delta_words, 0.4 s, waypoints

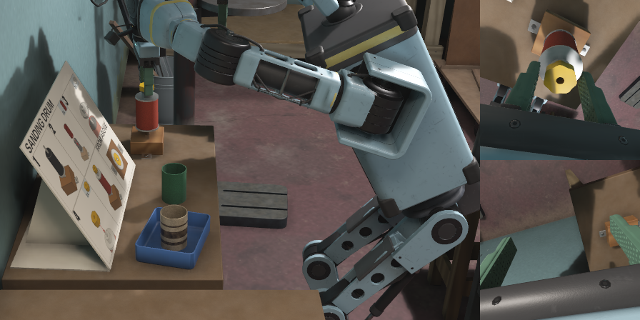R -16 645 1948, 0 100 0, -1 0 -100, 110. L -192 764 1784, 0 100 0, -25 0 97, 46. Camera 929, 2 47 88, 100 -4 0

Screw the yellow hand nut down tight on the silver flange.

R right 0 L right 0 ccw 32 close 40
